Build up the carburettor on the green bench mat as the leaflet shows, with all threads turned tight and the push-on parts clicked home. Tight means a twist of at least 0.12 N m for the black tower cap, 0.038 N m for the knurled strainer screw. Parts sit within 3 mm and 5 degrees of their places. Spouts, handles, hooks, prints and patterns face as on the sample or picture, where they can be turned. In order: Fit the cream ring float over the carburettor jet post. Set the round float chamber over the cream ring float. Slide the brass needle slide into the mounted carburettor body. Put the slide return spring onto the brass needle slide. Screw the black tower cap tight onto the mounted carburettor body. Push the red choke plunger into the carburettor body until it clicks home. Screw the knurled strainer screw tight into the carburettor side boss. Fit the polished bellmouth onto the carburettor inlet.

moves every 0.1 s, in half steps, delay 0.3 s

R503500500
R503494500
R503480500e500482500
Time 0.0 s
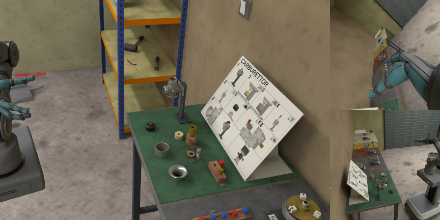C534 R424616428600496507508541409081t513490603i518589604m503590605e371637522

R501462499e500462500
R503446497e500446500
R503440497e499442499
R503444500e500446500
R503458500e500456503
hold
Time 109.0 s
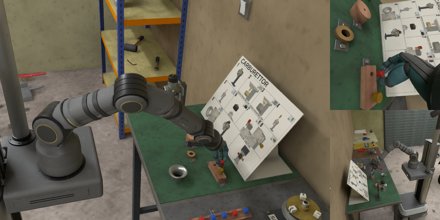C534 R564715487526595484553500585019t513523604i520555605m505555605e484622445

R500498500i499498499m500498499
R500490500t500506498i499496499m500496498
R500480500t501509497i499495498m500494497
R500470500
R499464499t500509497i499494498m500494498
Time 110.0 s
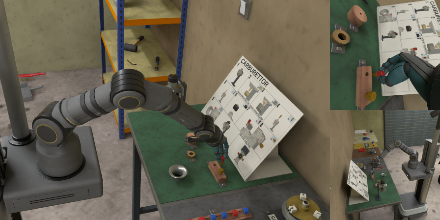C534 R564710487527595484553500585011t513526604i520550605m506550605e482619445

R486474514
R469458534
R453450552501502501500
R436442572501504501500
R426436582501506501500
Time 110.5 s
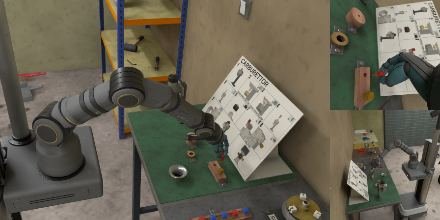C534 R564708488527595484553500585011t513526604i520550605m506550605e481617446

R422432589500506500500
R422430589500506500500
R422430589500506500500
R422430589501508501500
R422432589501508501500
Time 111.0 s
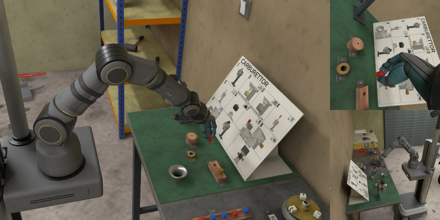C534 R551696502526595484555500584011t513526604i520550605m506550605e471605457

R424430590501508501500
R422432592500508503500
R424430593500508503500
R424432593501508501500
R425430595501510501500
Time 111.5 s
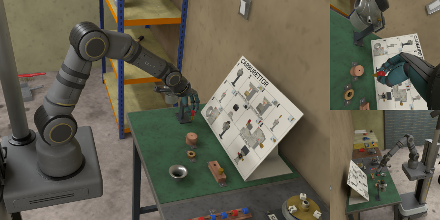C534 R535682520525595483559499581011t513526604i520550605m506550605e453597470

R427432596501512501500
R429432599501514501500e467504532
R435438601501514501500
R439444603501516501500
R455460595501518501500
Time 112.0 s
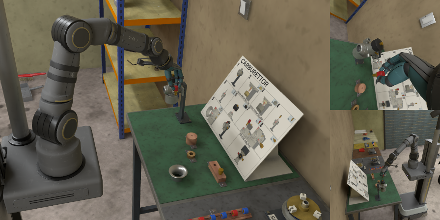C534 R519668540522596482564500577011t513526604i520550605m506550605e442595475

R470478582501518501500
R493500565501518501500
R511520549501516501500
R532544533503516503500
R547560520504516501500
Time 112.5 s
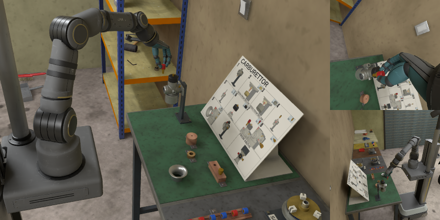C534 R507657561519596480573500568011t513526604i520550605m506550605e438599486

R552564509504514501500
R548556502503512500500
R533536498
hold
R506504497500500500500
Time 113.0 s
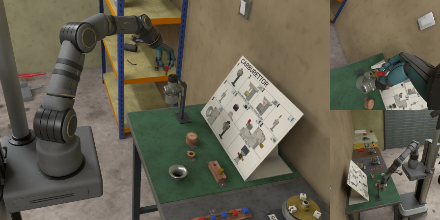C534 R513666568515597479581500559011t513526604i520550605m506550605e442607496

hold
hold
R497500500
R496502501501500499500
R497504503
R500508500
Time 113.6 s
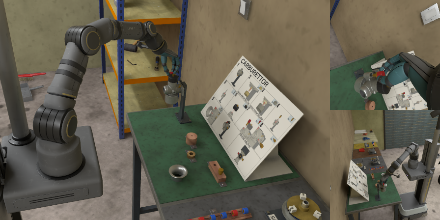C534 R517670568515597479582500557011t513526604i520550605m506550605e444610499

R501512499
R503516497
R500520497
R503520497
R501518499
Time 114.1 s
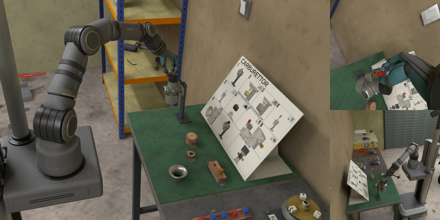C534 R516672569515597480582499557011t513526604i520550605m506550605e443610499

R501512499
hold
hold
hold
R501500499
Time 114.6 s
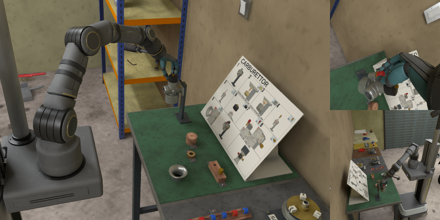C534 R516676569515597480582499557011t513526604i520550605m506550605e444611500

hold
R503500497
hold
R501500496
hold
hold
